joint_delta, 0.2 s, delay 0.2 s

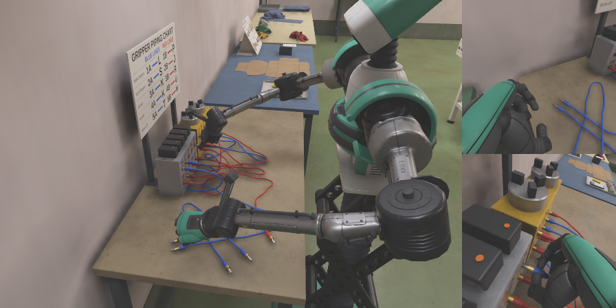R joints 60 31 -75 81 27 -97 144, 569 -213 104, 36 6 -93, 3 -100 -5, 1, tips 20 35 108, 19 56 109, 7 45 63, -10 43 56, -22 42 51. L joints 70 92 -91 111 107 -27 11, 433 322 180, -1 -50 -87, -100 3 -1, 13, tips 18 -27 106, 17 -67 108, 6 -43 74, -10 -40 66, -22 -39 59. Torso joints 390. Base. Camera 232 952 818, 16 -84 -53, -98 -18 0

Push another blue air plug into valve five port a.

R496501500505486501521499t504523486i505478483m500500500r500499500l500500500 L500499500500500500500501t500500500i500500500m500500500r500500500l500500500 B500500500
